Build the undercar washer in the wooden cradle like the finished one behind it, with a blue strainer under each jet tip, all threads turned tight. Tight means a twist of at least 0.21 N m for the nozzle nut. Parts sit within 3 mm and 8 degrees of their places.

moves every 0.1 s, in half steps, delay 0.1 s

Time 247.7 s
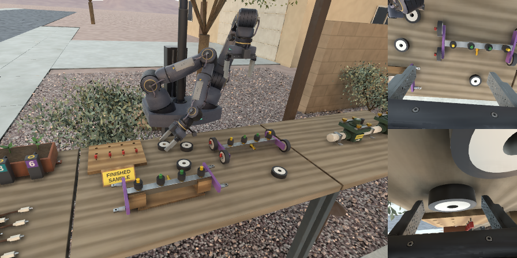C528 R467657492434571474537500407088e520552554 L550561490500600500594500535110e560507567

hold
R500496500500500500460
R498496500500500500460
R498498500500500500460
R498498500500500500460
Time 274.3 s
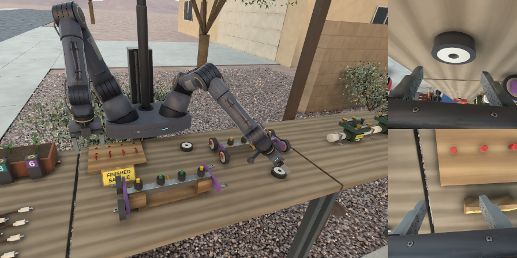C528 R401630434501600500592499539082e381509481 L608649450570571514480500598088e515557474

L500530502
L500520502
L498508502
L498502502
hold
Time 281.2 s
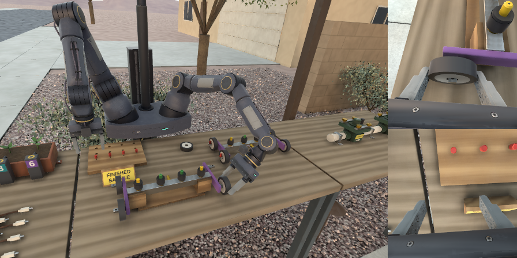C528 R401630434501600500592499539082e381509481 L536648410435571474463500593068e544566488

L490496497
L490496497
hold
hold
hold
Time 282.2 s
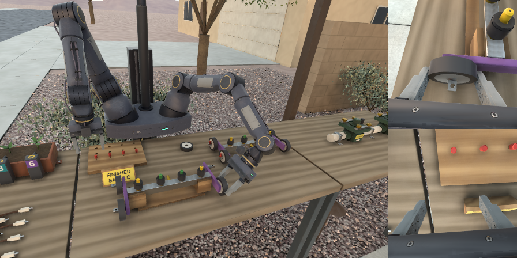C528 R401630434501600500592499539082e381509481 L534648409434571474463500593072e544566487

hold
L501492504
L507484507
L514470512
L518458516502500498506
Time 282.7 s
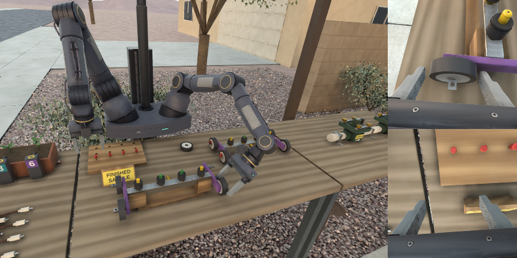C528 R401630434501600500592499539082e381509481 L535646409434571474463500593082e544565488

L512450525505498489500
L495450537508498483500
L481458549508498475500
L472468561512498470500
L469478565514496468500
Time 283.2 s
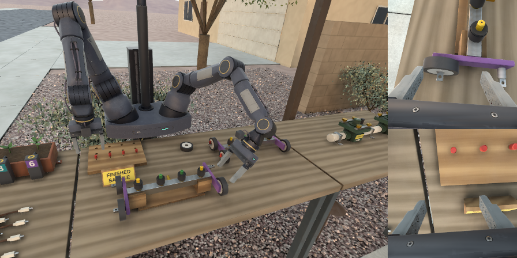C528 R401630434500600500592499539082e381509481 L535635417444580477462500592088e541547494

L469484567516496467500e451428527
L468488569516496467500
L468490569516496467500
L468492569516496467500
L468494569516496467500
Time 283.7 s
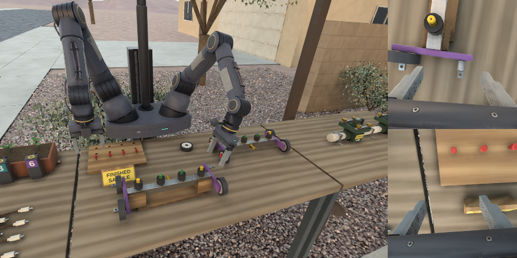C528 R401630434500600500592499539082e381509481 L527632436472595487458500591088e525525503

L466498572518496467500
L468498569518498467500
L468500569518498467500
L468500569516496469500
L468502571516496469500
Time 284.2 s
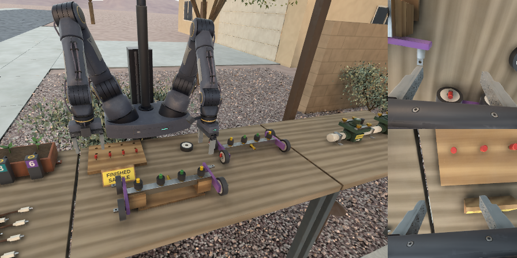C528 R401630434500600500592499539082e381509480 L518632455504600502455500589088e505514508

L468504571518496467500
L468506569519496467500
L468506569518496469500
L468508569518496469500
L468512569518496469500e405534473
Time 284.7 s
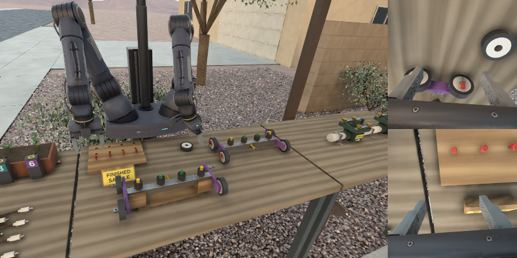C528 R401630434501600500592499539082e381509480 L509634474533593518452500588088e481513508

L469520567518496469500e406546467
L473526563518496469500
L477530552516496473500
L484532541512496482500
L490530528508498489500
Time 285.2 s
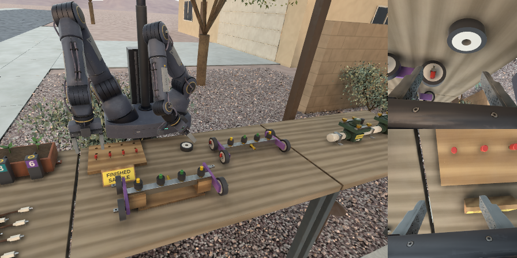C528 R401631434501600500592499539082e381509480 L501640490556576533449501586088e456523503

L494522515505500493500
L497510507
L499502504
hold
hold
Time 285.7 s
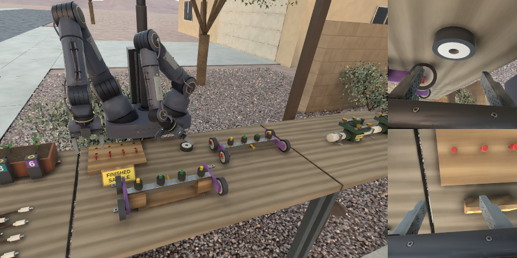C528 R401630434501600500592499539082e381509480 L499646494561571537448500586088e450530500

hold
hold
L500506500
L500516500
L500526500
L500534500
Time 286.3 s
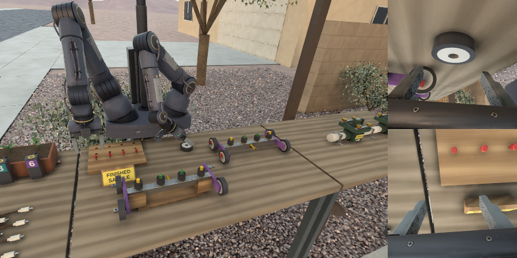C528 R401630434501600500592499539082e381509480 L499649494561571537448500585088e449531498

L500536502
L500530502
L500518502
L500510502
hold
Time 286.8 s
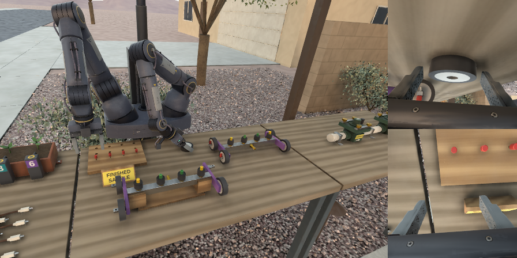C528 R401630434501600500592499539082e381509480 L499657494561571537448500585088e446539493

L502498502
L502496502500498500460
L500496502500498500460
L500498502500500500460
hold
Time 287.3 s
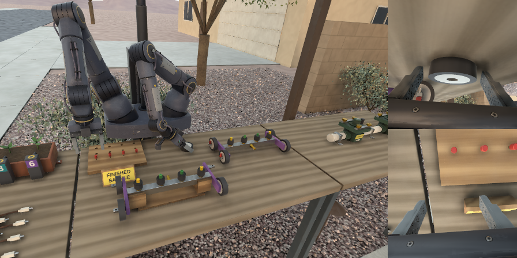C528 R401630434501600500592499539082e381509480 L499657494560571537447500585088e446540492

L502496502500500500460
L502496502500500500460
L500496502498500500490
L500490500498500500490
L504480497498500502490
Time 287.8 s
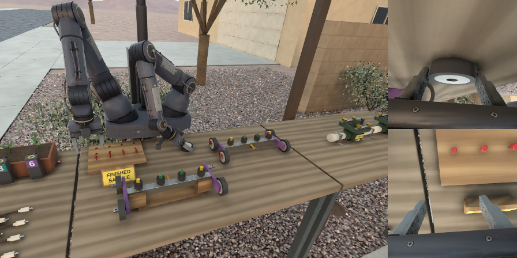C528 R401631434501600500592499539082e381509480 L499657494560571537448500585069e446540492

L509468491494502511500
L514462484488504518500
L521464475485504524500
L526472468484504529500e585454502
L529478463482504531500e595460499
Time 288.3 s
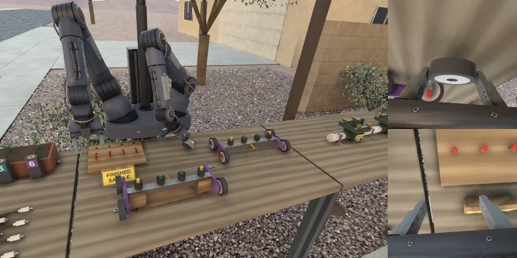C528 R401630434501600500592499539082e381509480 L502650489549582529450500586069e456528497

L529484463482504531500e597470498
L529486463482504529500e599478500
L529488462482504531500e603486501
L529490462484504531500e607494503
L529492462484504531500
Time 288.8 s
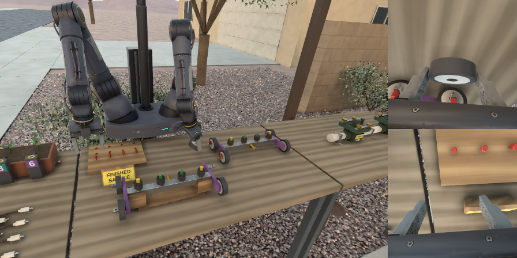C528 R401630434501600500592499539082e381509480 L510647478523596513453500588069e485517501

L529492462482504531500
L529490460482504531500
L529492460484502533500
L529492462484502533500
L531492461482504533500
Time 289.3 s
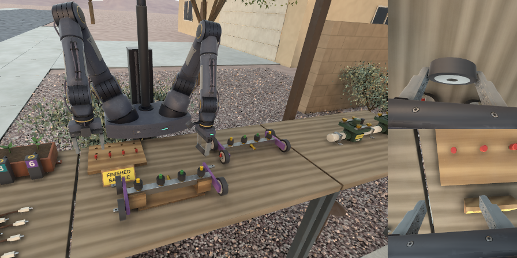C528 R401630434501600500592499539082e381509481 L518645467494600498456499590069e514517508

L529494462484504531500
L529494462484504531500
L529494463484504533500
L529496463486504532500
L529498462486504532500
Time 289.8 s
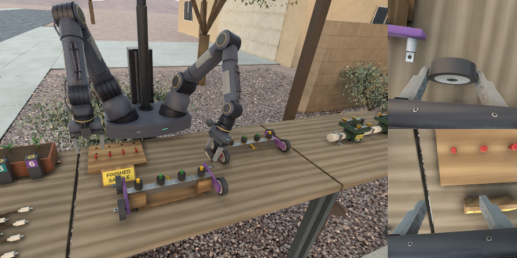C528 R401630434501600500592499539082e381509481 L526644456464592484459500591069e538526515

L527498462486504532500
L527500462486502530500
L523504466486502528500
L522508469487502524500
L515508478492502517500
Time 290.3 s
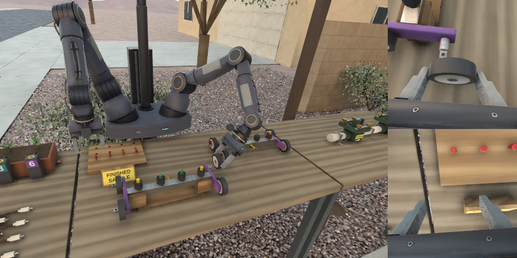C528 R401630434501600500592499539082e381509481 L533646445440576475462500593069e553543515

L508506485495502511500
L503502493
hold
hold
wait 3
L496496501
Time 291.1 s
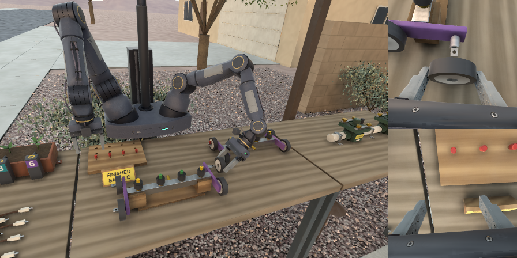C528 R401630434500600500592499539082e381509481 L535647442434571474463500593069e557551513

hold
hold
hold
L498498500
L494498499
L490498497
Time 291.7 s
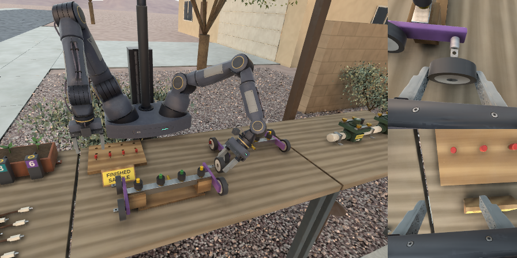C528 R401630434500600500592499539082e381509481 L535647442434571474463500593069e557551513

L488498498
L488496498
L488496498
L488496498
L490498497
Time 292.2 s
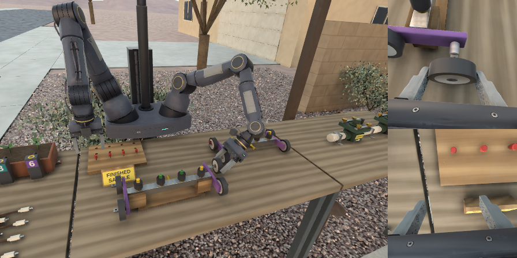C528 R401630434500600500592499539082e381509481 L532648441434571474464500593069e556550512

L490496497
L488496498
L488496498
L488496498
L490496497
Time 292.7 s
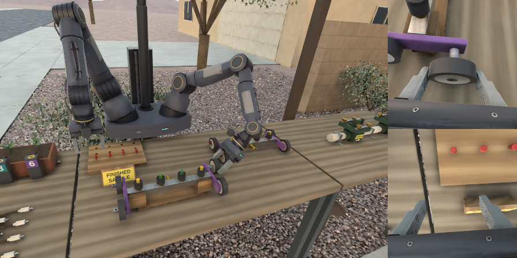C528 R401630434500600500592499539082e381509481 L529648440434571474464500593069e555550511

L490496497
L490496497
L488496498
L485498496
L487498496
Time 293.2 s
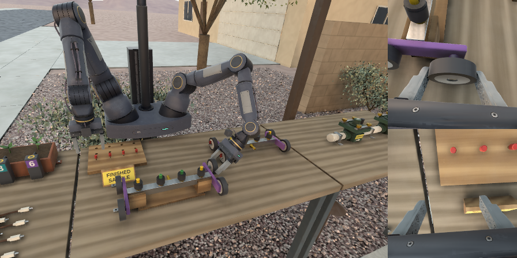C528 R401630434500600500592499539082e381509481 L526648439434571474463500593069e555550510

L489496495
L489496495
L490498497
L490498497
L492498497
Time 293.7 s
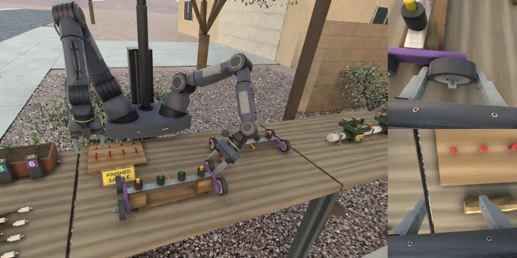C528 R401630434500600500592499539082e381509481 L523648437434571474464500593069e554550509

hold
L498498500
hold
hold
hold
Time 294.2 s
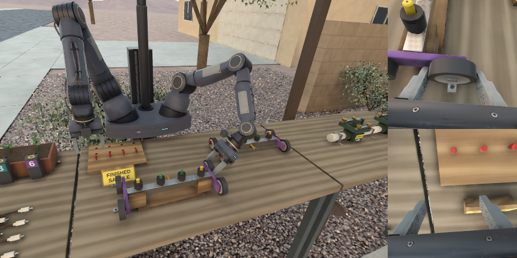C528 R401630434501600500592499539082e381509481 L522648437434571474464500593069e554549509

L498496502
hold
hold
hold
R495500511498492500500 L498496502500500500513
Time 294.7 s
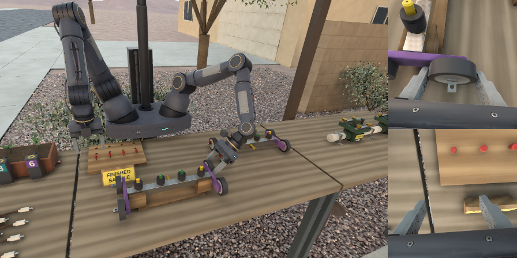C528 R401630434500600500592499539082e381509481 L522648437434571474463500593069e554549509

R493504519498484500460 L500496502
R488510530500476500460 L505490503
R487514538500470500460 L509482505
R486514542500464502460 L517470508
R484514543500462502467 L522460511502504498500
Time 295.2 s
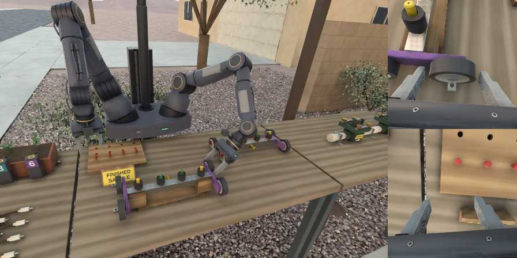C528 R399633440500600500584500554059e379509482 L523646437434571474464500593082e553548509

R486516540500464500500 L516458512503512493500
R486520540500464500500 L508460511503520490500
R487526534500464500500 L499466510504528485500
R490528528500468500500 L497472510504530485500
R493524521500474500500 L495474511502532484500
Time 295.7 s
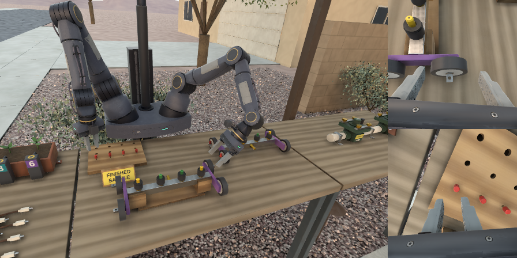C528 R395639451500600500560501580026e377509483 L527636440437576485477500597082e549542510

R496514513500482500500 L494474513502530484500
R497506507 L492474515501530482500
L492476515499532482500
L490478516500532484500
L490478514498530484500
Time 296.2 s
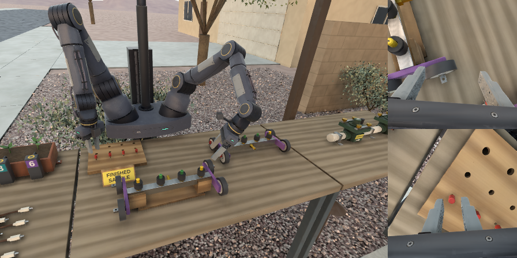C528 R395644454500600500548500588026e378510479 L525630443449586503507501600082e543536507

L488478516496530484500
L488480516496530484500
L486480516495532482500
L486482516496532484500
L486484516494530485500
